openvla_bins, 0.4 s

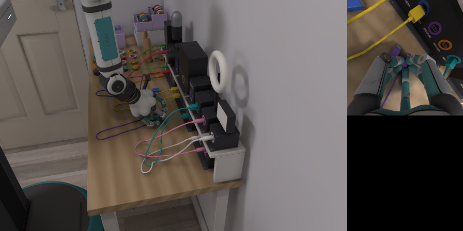R -50 2 1106, 55 43 72, 27 72 -64, 16, tips 0 -17 145, 15 -5 145, 10 13 145, -7 13 144, -14 -6 144. Base. Camera 682, -2 -80 -60

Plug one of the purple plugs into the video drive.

126 131 129 128 128 128 12 128 130 128 127 129 128 127 127 128 129 126 128 129 128 128 128 128 128
